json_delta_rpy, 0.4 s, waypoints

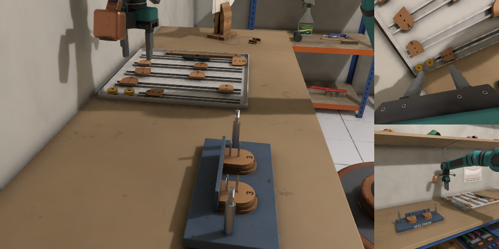R 886 87 927, 0 0 -100, -98 19 0, 61. Camera 589 957 1213, 16 -86 -48, -98 -18 1

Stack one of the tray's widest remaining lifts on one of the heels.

{"arm": {"position": {"x": 54.5, "y": -60.9, "z": -68.2}, "rotation": {"roll": -0.1, "pitch": -0.4, "yaw": 12.4}}}
